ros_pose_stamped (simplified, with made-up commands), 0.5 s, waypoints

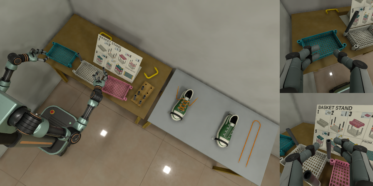R 623 -291 217, 84 43 -33, 46 -89 0, 34, tips 0 -26 145, 12 25 147, -12 26 147. L 519 181 192, 72 -26 -64, -34 -94 0, 34, tips 0 26 145, 12 -25 146, -12 -25 147. Base. Camera 223 -735 1607, 29 6 -96, 50 -86 9
right_pose: {position: {x: 0.6229, y: -0.2910, z: 0.2172}, orientation: {x: -0.793, y: -0.192, z: -0.562, w: 0.134}}
right_gripper: {position: 0.0342}
right_thumb: {thumb_x: 0.0000, thumb_y: -0.0257, thumb_z: 0.1453}
right_index: {index_x: 0.0115, index_y: 0.0254, index_z: 0.1468}
right_middle: {middle_x: -0.0115, middle_y: 0.0256, middle_z: 0.1471}
left_pose: {position: {x: 0.5190, y: 0.1811, z: 0.1915}, orientation: {x: 0.893, y: -0.156, z: 0.417, w: 0.071}}
left_gripper: {position: 0.0335}
left_thumb: {thumb_x: 0.0000, thumb_y: 0.0258, thumb_z: 0.1455}
left_index: {index_x: 0.0115, index_y: -0.0250, index_z: 0.1465}
left_middle: {middle_x: -0.0115, middle_y: -0.0246, middle_z: 0.1466}
base: {forward: 0.0000, left: 0.0000, turn_left: 0.000}

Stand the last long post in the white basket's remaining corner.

right_pose: {position: {x: 0.6054, y: -0.4803, z: 0.1941}, orientation: {x: -0.807, y: -0.078, z: -0.583, w: 0.054}}
right_gripper: {position: 0.0345}
right_thumb: {thumb_x: 0.0000, thumb_y: -0.0258, thumb_z: 0.1453}
right_index: {index_x: 0.0115, index_y: 0.0255, index_z: 0.1467}
right_middle: {middle_x: -0.0115, middle_y: 0.0257, middle_z: 0.1470}
left_pose: {position: {x: 0.5190, y: 0.1807, z: 0.1915}, orientation: {x: 0.893, y: -0.155, z: 0.417, w: 0.071}}
left_gripper: {position: 0.0334}
left_thumb: {thumb_x: 0.0000, thumb_y: 0.0259, thumb_z: 0.1455}
left_index: {index_x: 0.0115, index_y: -0.0246, index_z: 0.1464}
left_middle: {middle_x: -0.0115, middle_y: -0.0247, middle_z: 0.1465}
